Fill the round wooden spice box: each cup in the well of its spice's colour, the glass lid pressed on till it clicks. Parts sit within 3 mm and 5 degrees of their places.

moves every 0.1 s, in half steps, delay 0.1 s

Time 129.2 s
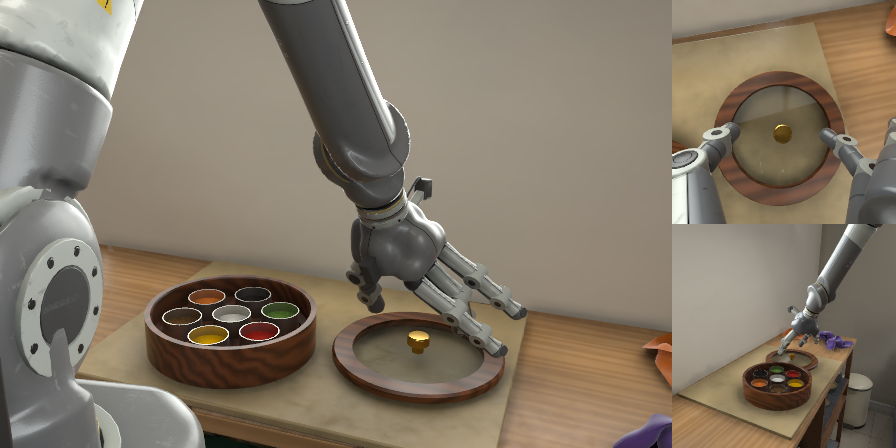C519 R533605463531588535581495441101t500431676i530625657m500556678r470624657e473465392

R500522500t500509500m500488500
R500518500t500510500m500488500
R500514500t500510500m500488500
R500510500t500510500m500489500
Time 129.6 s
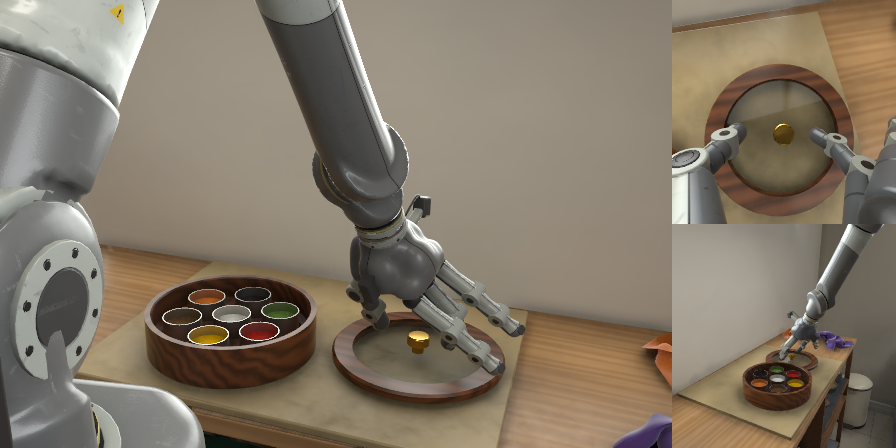C519 R533610463531588535581495441078t500441676i530625657m500542678r470624657e476468395

R500506500t500511500m500495500
Rt500512500m500496500
Rt500512500
Rt500512500
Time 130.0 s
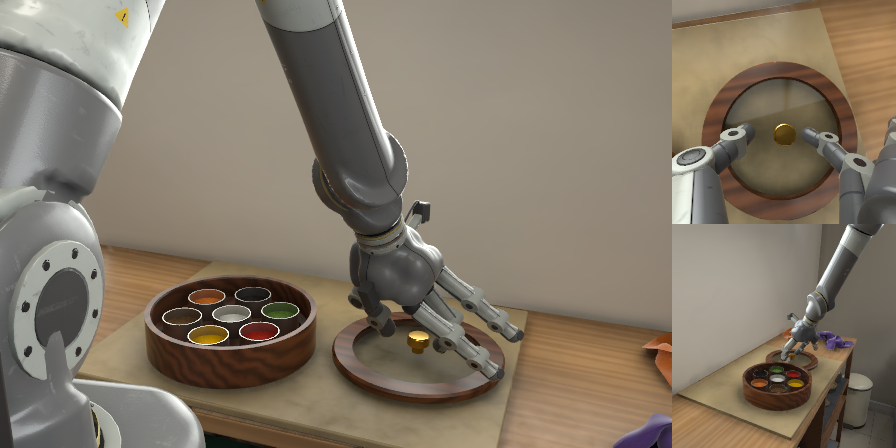C519 R532612463531588535581495441058t500452676i530625657m500533678r470624657e476469395

Rt500501500m500498500
Rt500508498i500496503m500485496r500497503
Rt500505500i500499500m500495500r500501500
Rt500505500i500501499m500496501
